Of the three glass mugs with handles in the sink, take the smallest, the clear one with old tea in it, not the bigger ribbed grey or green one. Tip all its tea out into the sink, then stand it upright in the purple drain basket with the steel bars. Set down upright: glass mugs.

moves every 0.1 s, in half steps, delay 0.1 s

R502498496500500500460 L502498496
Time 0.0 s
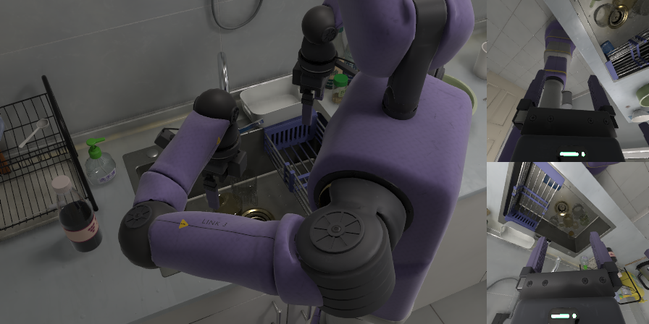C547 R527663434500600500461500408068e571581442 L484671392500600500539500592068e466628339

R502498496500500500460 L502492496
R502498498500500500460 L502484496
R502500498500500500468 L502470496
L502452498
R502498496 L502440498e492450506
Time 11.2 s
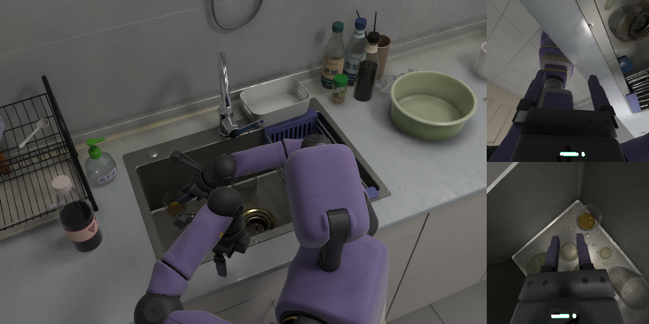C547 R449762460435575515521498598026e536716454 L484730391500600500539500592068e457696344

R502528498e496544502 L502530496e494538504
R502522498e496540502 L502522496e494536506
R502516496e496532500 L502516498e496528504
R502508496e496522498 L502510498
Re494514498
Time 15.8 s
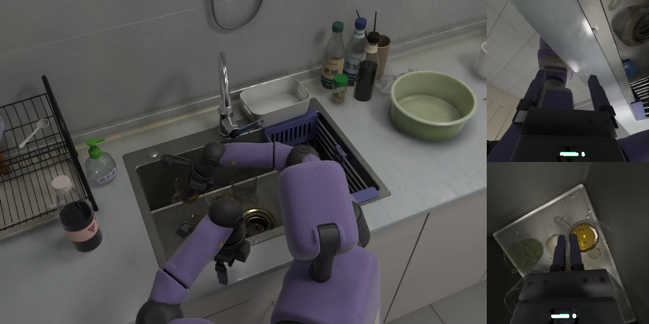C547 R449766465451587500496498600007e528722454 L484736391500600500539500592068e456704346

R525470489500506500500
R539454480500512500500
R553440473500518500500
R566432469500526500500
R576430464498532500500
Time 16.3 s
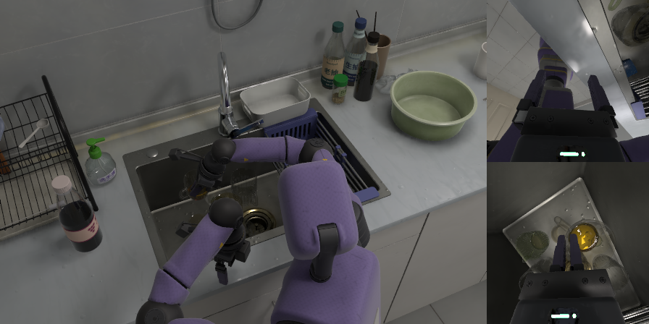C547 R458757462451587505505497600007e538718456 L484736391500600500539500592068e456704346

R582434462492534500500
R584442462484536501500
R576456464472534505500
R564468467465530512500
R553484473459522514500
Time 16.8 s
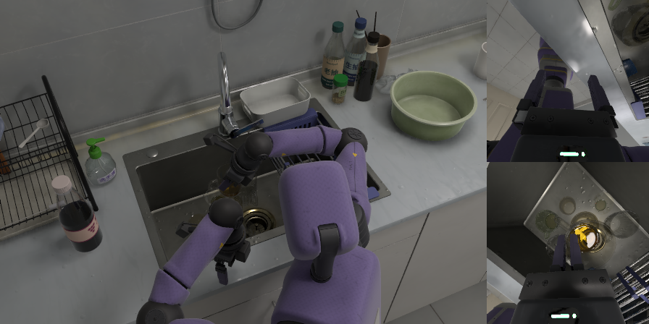C547 R481740451450586508539514591007e562708454 L484736391500600500539500592068e456704346

R543494480455516518500
R529494488453510520500
R520492495453504522500
R510482503455504524500
R506474508455506524500e516512491
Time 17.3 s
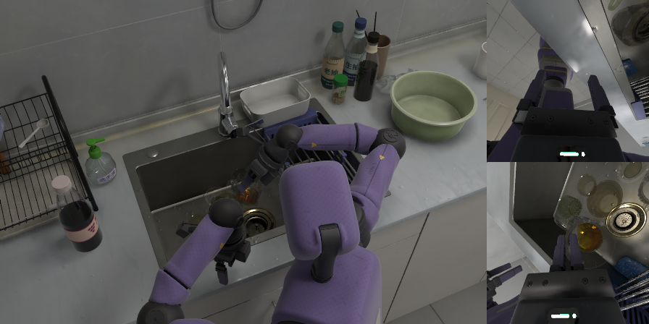C547 R489739448437575482542553573007e575704448 L484736391500600500539500592068e456704345

R505472510455506524500
R505472512457508524500
R505474514459508524500
R507476514461508522500
R509480514465506522500
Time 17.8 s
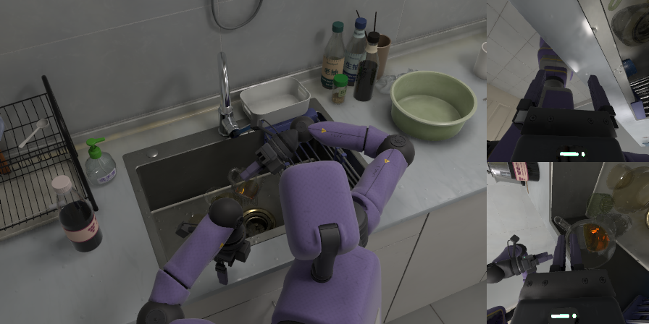C547 R491731452419542459528589537007e579708445 L484736391500600500539500592068e456704345

R509484512469506520500
R507486512471506519500
R509486512471506519500
R509488514471506519500
R511490513473506519500
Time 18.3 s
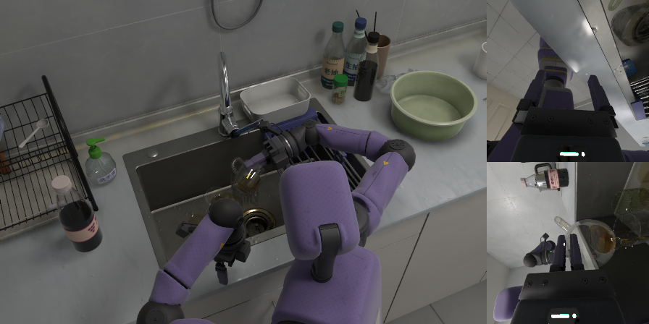C547 R492728456412516456513599511007e580710444 L484736391500600500539500592068e456704345

R511492511473504519500
R511492511473502519500
R511492511475502517500
R510494509479502515500
R508496506485502513500e490512505
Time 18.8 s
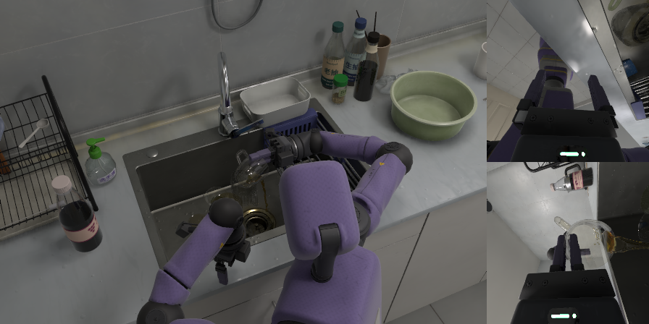C547 R495726461410488458494599484007e579713445 L484736391500600500539500592068e456704345

R504496502488500509500
hold
R502498498
hold
hold
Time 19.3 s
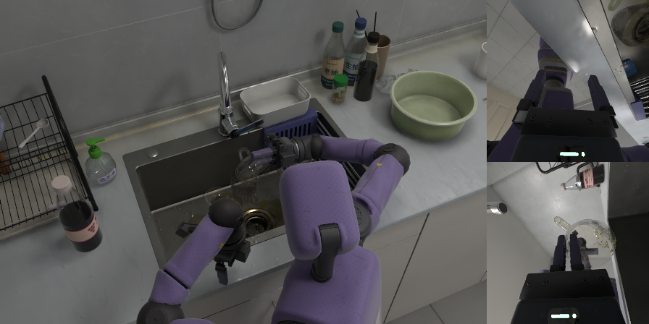C547 R496726462411479460488596476007e578715446 L484736391500600500539500592068e456704345

hold
hold
R500496498
hold
R500496498
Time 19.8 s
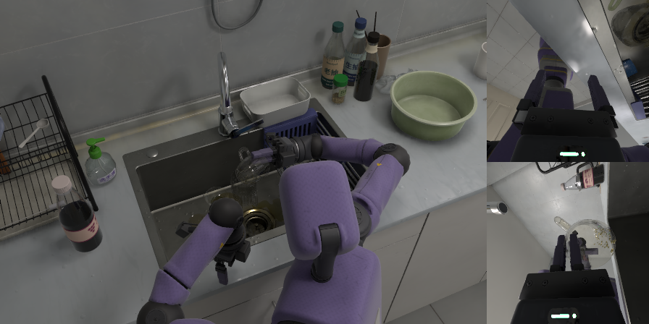C547 R496726462411479460488596476007e578715446 L484736391500600500539500592068e456704345

hold
hold
hold
hold
hold
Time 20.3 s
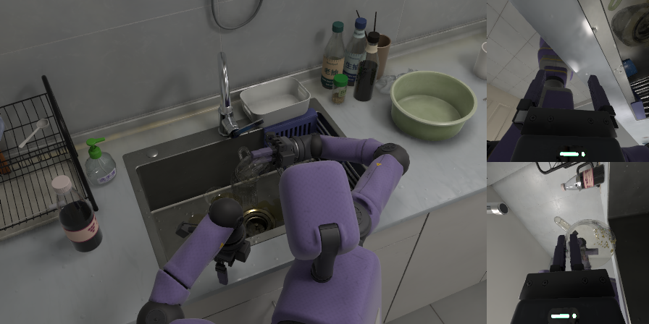C547 R496726462411479460488596476007e578715446 L484736391500600500539500592068e456704345

hold
hold
hold
hold
hold
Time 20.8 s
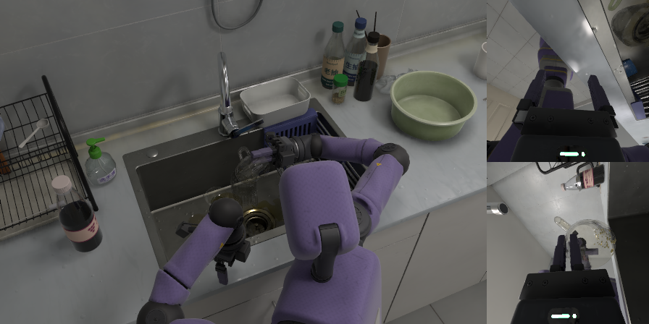C547 R496726462411479460488596476007e578715446 L484736391500600500539500592068e456704345

hold
hold
hold
R504486500506502496500
R508474502515504489500
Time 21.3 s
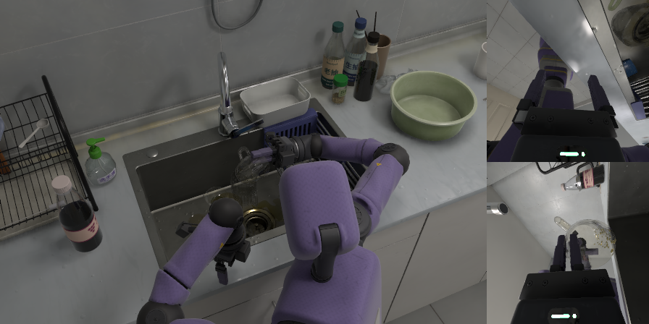C547 R496725462411480460489596476007e579715445 L484736391500600500539500592068e456704345

R512470507529504479500
R517472513539506470500
R523476519544508466500
R529478527548508462500
R536484534550508459500
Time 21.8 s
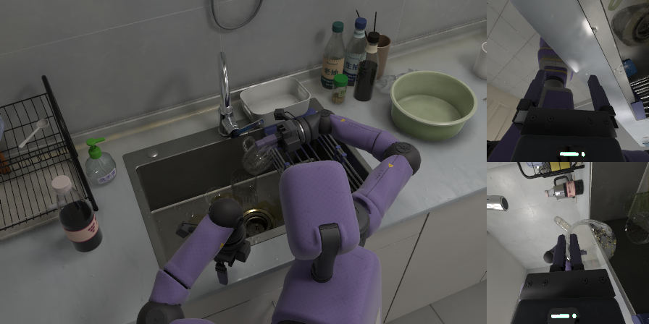C547 R500719466408512463511599505007e583710442 L484736391500600500539500592068e456704345

R538492538548508460500e496478502
R540500542548508460500
R542508546548508458500
R544520546548508456500
R544530546546508456500
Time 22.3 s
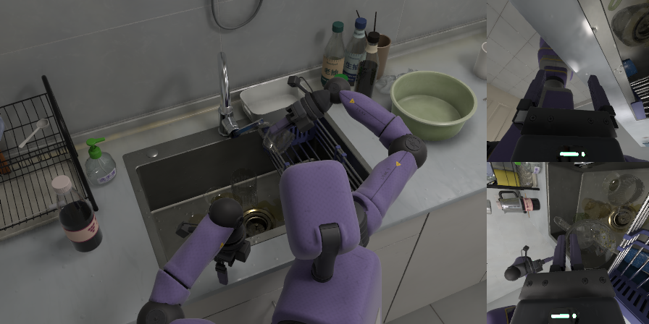C547 R511718478421560487549575545006e583702441 L484736391500600500539500592068e456704345

R542540546546506454500
R542552546546506452500
R540566542544508454500e496486500
R538578538542508456500e494490502
R534590532530506466500
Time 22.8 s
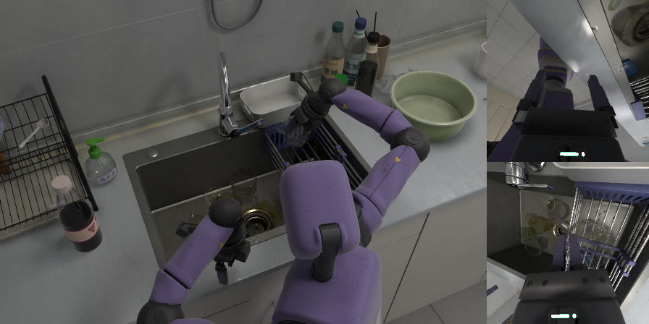C547 R522732491455586524575522562006e583696439 L484736391500600500539500592068e456704345

R529596527517502479500
R521582515507500490500
R512562503
R506544498
R504530496
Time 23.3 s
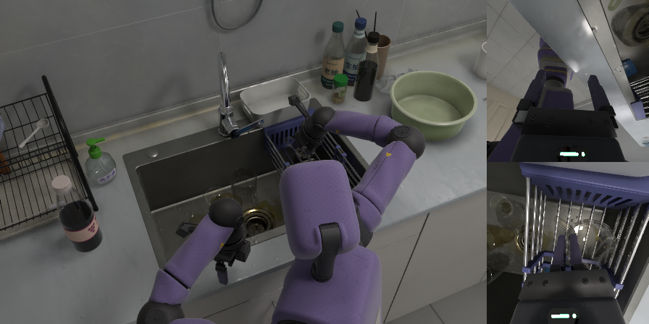C547 R528755499471587539579499562006e581697442 L484736391500600500539500592068e456704345

R502518496
R502510496
hold
hold
hold
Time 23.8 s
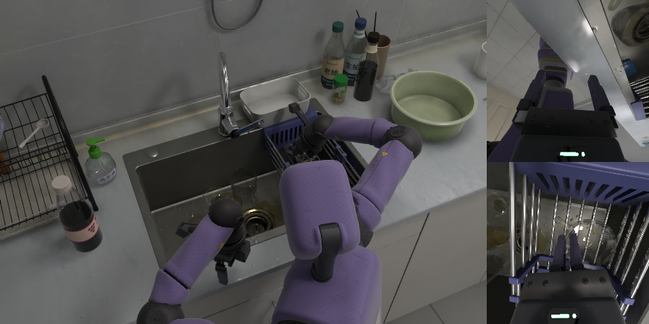C547 R528759498471587539579499562006e580697443 L484736391500600500539500592068e456704345

hold
hold
hold
hold
hold
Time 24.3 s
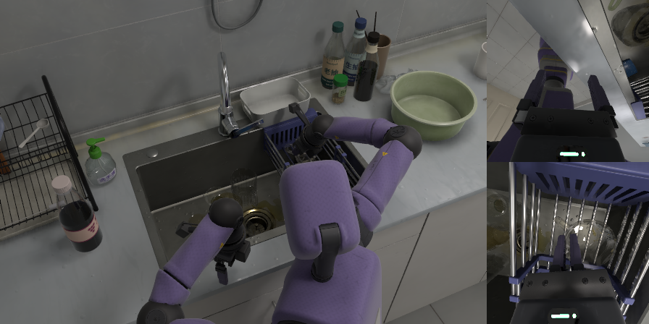C547 R528759498471587539579499562006e580697443 L484736391500600500539500592068e456704345

hold
hold
hold
R500498498502500500519
hold
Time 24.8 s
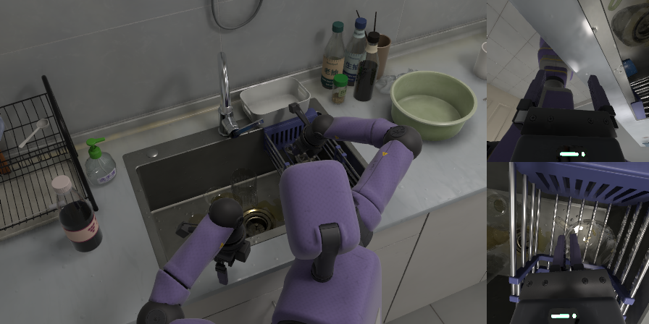C547 R528759498471587539579499562006e580697443 L484736391500600500539500592068e456704345

hold
hold
hold
hold
R502496496
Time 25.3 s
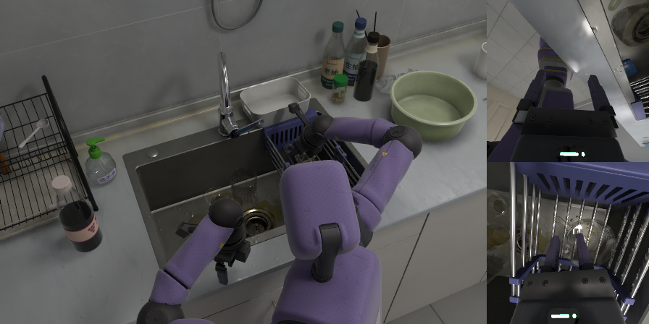C547 R528759498471587540579498562025e580697443 L484736391500600500539500592068e456704345

R506484492
R507470488
R511450483
R515432477
R517426475500500498500e521488475
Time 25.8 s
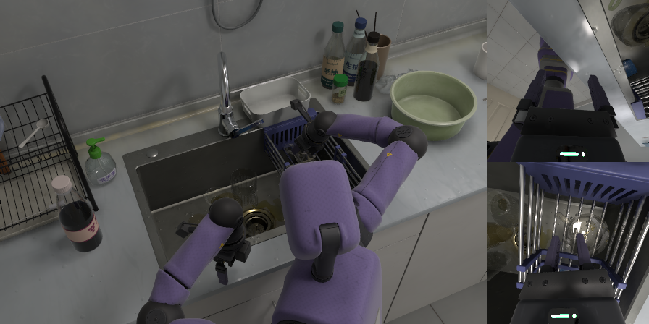C547 R530753496471587540579498562025e583695440 L484736391500600500539500592068e456704345

R517428475
R513444481
R507462488
R504480494
R502492496
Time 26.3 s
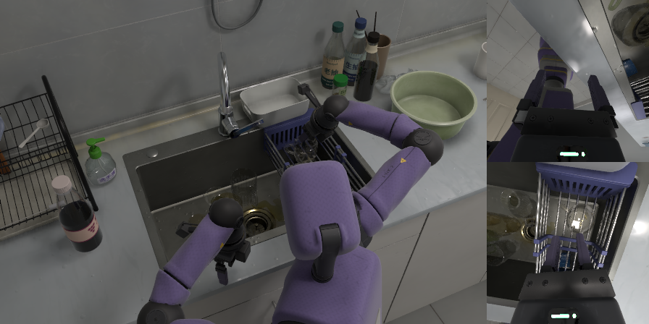C547 R533737491472587540579497561025e587691433 L484736391500600500539500592068e456704345

hold
hold
hold
hold
hold
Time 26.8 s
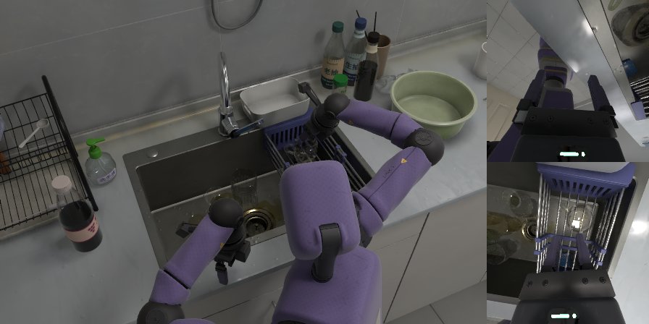C547 R533736491472587540579497562025e588691433 L484736391500600500539500592068e456704345

hold
hold
hold
hold
hold
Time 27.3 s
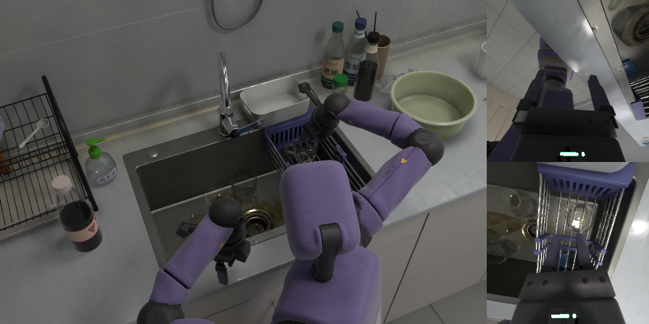C547 R533736491472587540579497562025e588691433 L484736391500600500539500592068e456704345

hold
hold
hold
hold
hold
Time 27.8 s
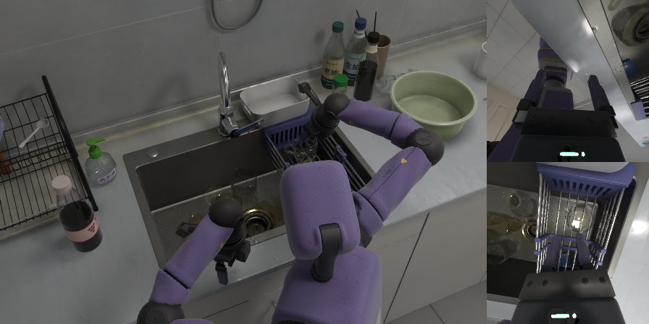C547 R533736491472587540579497562025e588691433 L484736391500600500539500592068e456704345

done
